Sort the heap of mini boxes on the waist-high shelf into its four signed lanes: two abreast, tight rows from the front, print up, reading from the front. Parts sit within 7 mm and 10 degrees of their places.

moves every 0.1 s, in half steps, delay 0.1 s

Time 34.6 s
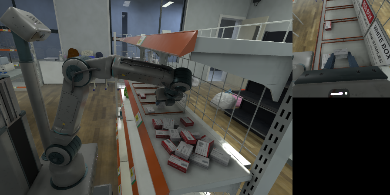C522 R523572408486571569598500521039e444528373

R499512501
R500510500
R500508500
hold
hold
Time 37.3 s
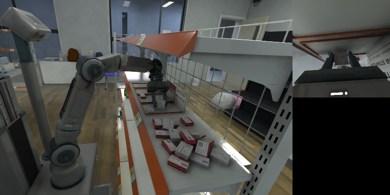C522 R523576409515573433598499521047e444530395

hold
hold
hold
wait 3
R501500499493500498500
R500498497486500497500
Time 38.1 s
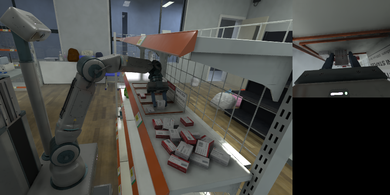C522 R523576409515571431598499521047e444531396

R502498496473500495500
R502496496468500492500
R503498497470500492500
R500498497479498495500
hold
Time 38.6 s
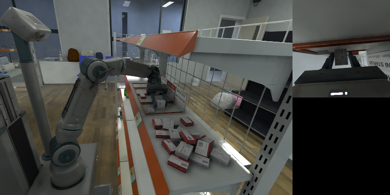C522 R523576408518553417598499521047e446532400

hold
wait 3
R500500500500500500484
hold
hold
hold
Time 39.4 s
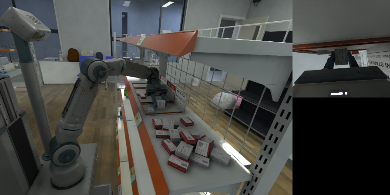C522 R523576408519550416598499522039e446533401

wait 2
R500492500
R497484506504500499500
R490478527520496495500
R480478555538490488500
R471482591563482482500
R463488621581476478500
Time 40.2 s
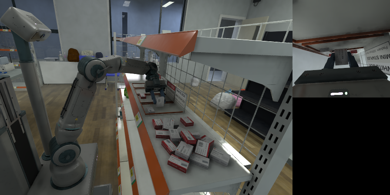C522 R521572416526563427596490525039e440529397

R456490642594472474500
R452494649600472474500
R444498653599476491500
R439498650592480515500
R436506641580482546500
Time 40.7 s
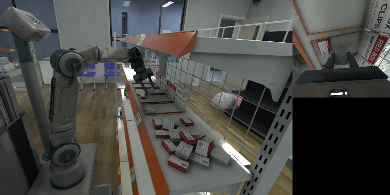C522 R510570448548587493586454523039e425524386

R436510625566482567500
R448512596551482570500
R459506570534484562500
R474502542522490543500
R485502522512494524500
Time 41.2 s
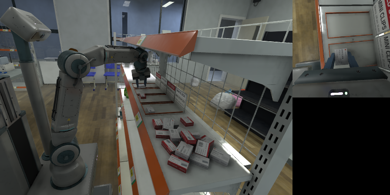C522 R495572478497589546598493519039e434526390

hold
R499502501501498504500
hold
hold
hold
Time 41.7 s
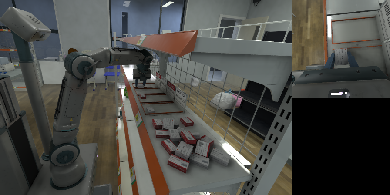C522 R494572479490586549598500521039e436527391

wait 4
R499510501499500499500
R500520503496500498500
R500524503
R500522500
R499518499
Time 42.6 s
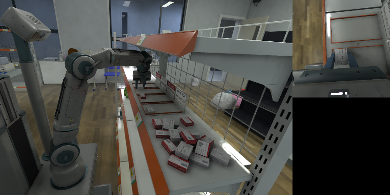C522 R494576480490587548598500521039e436527391

R500514500
R500510503
R498506504
hold
hold
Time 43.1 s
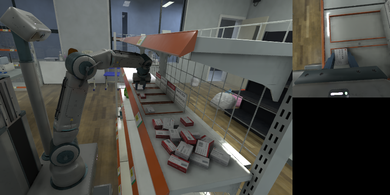C522 R494579480490587548598499521039e436527391

hold
R500500500500500500510
R500500500500500500505
hold
hold
hold
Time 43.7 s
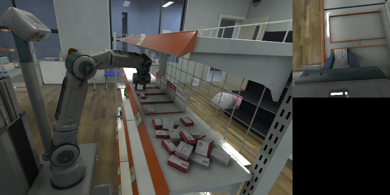C522 R494579480490587548598499521044e436527391

hold
R500492500
R501482499
R507470487499502493500
R515464469496504484500
R528466437491508470500
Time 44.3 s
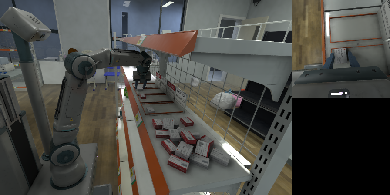C522 R495575479493588547598496520044e436527391

R542476408485512456500
R553484382481514446500
R558484367479516443500
R561486358476514451500
R557488357473514460500
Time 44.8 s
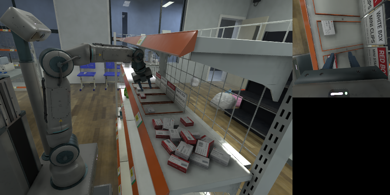C522 R507569452535588533591460513044e419523380

R557490357471512470500
R553490358469512477500
R553490355469512482500
R550492355468512484500
R548490357468512489500
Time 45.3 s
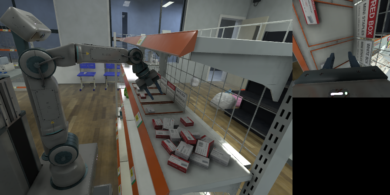C522 R520566416556583506581444517044e409523373

R548490357466514494500
R548490357465514498500
R547490355463514502500
R544492355463514508500
R543496357463516516500
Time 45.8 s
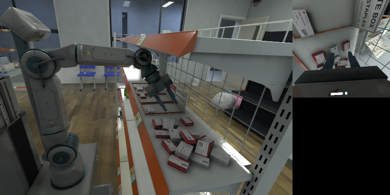C522 R532564379557578476582448524044e411523374

R536500361460522539500
R527504369456526558500
R519506393460526563500
R510504421468522556500e627536525
R504500452478516538500
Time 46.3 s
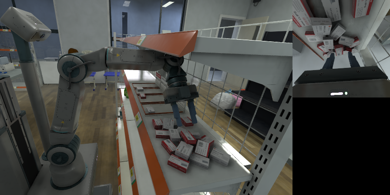C522 R538564345513579440599497517044e444528379

R503500477488510522500
R499498487494506508500
R502502496497502503500
hold
hold
